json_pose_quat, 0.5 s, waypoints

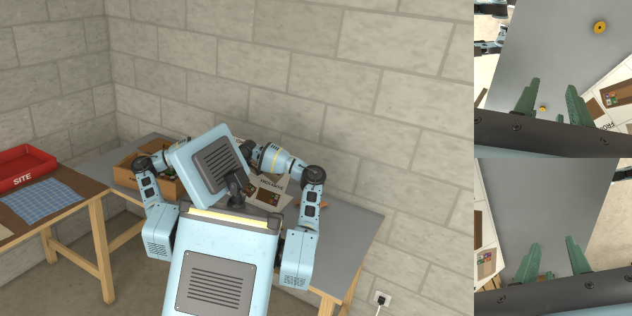R 464 72 191, 0 18 -98, -100 2 1, 38. L 462 145 188, 0 -24 -97, 100 -1 0, 41. Base. Camera -961 -221 1137, 86 18 -48, 23 -97 6
{"right": {"position": [0.464, 0.072, 0.191], "rotation": [0.064, -0.698, 0.710, 0.067], "gripper": 0.038}, "left": {"position": [0.462, 0.145, 0.188], "rotation": [0.087, 0.704, 0.699, -0.086], "gripper": 0.041}, "base": [0.000, 0.000, 0.000]}

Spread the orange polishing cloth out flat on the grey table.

{"right": {"position": [0.465, 0.073, 0.191]}, "base": [-0.006, -0.020, 0.005]}
